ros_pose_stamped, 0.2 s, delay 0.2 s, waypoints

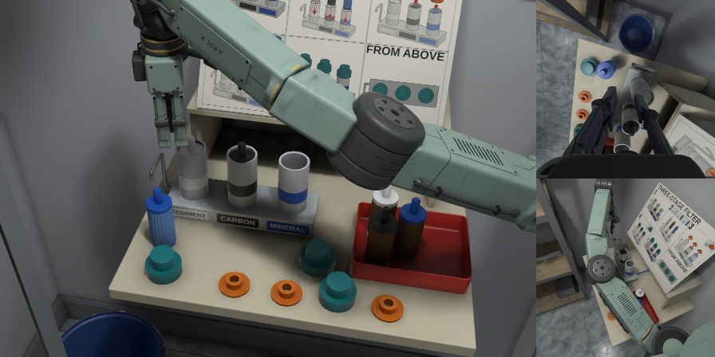R 836 104 204, 0 0 -100, 46 -89 0, 29. Base. Camera 398 799 791, 28 -71 -65, -93 -38 1
pose: {position: {x: 0.8358, y: 0.1041, z: 0.2039}, orientation: {x: 0.972, y: 0.237, z: 0.000, w: 0.002}}
gripper: {position: 0.0289}
base: {forward: 0.0000, left: 0.0000, turn_left: 0.000}

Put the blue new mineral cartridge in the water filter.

pose: {position: {x: 0.8392, y: 0.1611, z: 0.1631}, orientation: {x: 0.958, y: 0.287, z: 0.002, w: 0.000}}
base: {forward: 0.0002, left: -0.0001, turn_left: 0.000}
